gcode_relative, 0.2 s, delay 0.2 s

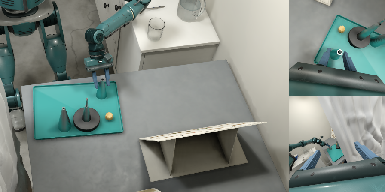R 358 -324 290, 57 82 -7, 80 -57 -17, 110. L 483 230 81, 57 1 -82, 1 -100 0, 40. Base. Camera 1453 -144 1530, -49 30 -82, 35 93 13

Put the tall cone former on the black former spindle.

T2 G91 G1 X0.0 Y0.0 Z0.0 A0.0 B0.0 C0.0 S18.9
